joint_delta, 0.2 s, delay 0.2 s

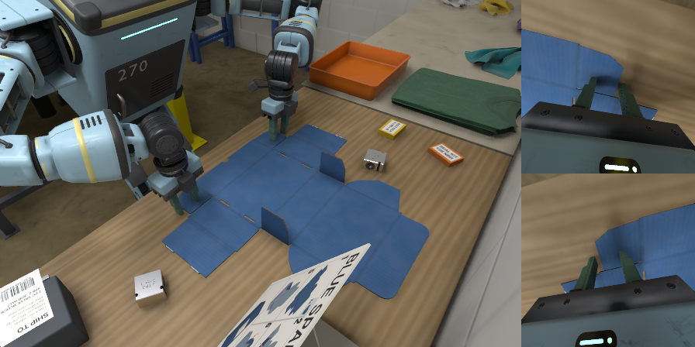R joints 107 48 -94 116 -101 79 -111, 443 -192 14, 0 7 -100, 1 100 7, 41. L joints 108 43 -96 114 -100 77 -109, 446 164 14, 0 -8 -100, 0 100 -8, 41. Torso joints 390. Base. Camera 937 -479 595, -49 55 -68, 77 64 -4

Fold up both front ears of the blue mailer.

R498485503497501497510499 L497484503494500498509499
